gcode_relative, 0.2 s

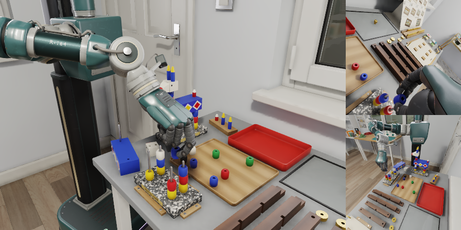R 591 -220 150, 1 1 -100, 100 8 1, 14, tips 15 32 124, 24 60 125, 6 61 126, -10 43 56, -22 41 51. Camera 876 -627 457, -53 74 -41, 82 58 -1

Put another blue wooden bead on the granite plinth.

G91 G1 X-2.6 Y-10.7 Z0.3 A0.0 B-0.2 C-2.7 S0.2
M100 (thumb) 0.7 0.8 -1.0
M100 (middle) 0.3 -0.9 -0.8
